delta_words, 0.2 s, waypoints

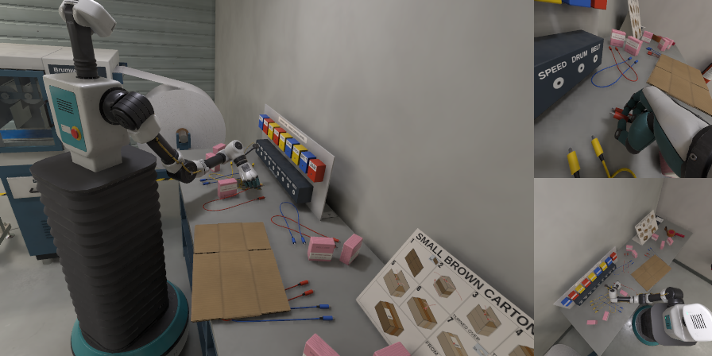R 21 725 1246, 38 92 5, 38 -10 -92, 0, tips 19 36 106, 19 57 107, 6 44 65, -10 40 59, -20 38 54. Base. Camera 764, 4 47 88, 100 -9 0

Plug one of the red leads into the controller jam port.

R left 16 up 55 near 11 tipnear 4 ccw 5 tipright 5t503525481i506476481m500500500r500500500l500500501 B500500500
